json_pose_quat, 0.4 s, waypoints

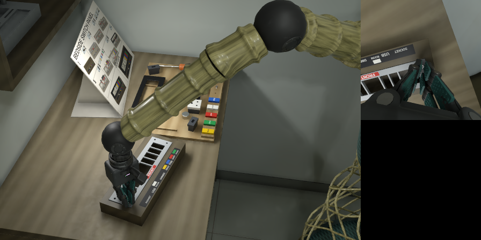R 890 -191 847, 0 1 -100, 97 24 0, 8. Base. Camera 1052 649 1868, -28 -70 -65, -93 36 0
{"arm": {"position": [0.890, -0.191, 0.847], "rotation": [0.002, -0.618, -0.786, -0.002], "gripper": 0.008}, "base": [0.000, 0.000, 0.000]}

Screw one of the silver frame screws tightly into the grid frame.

{"arm": {"position": [0.891, -0.191, 0.845], "gripper": 0.023}}
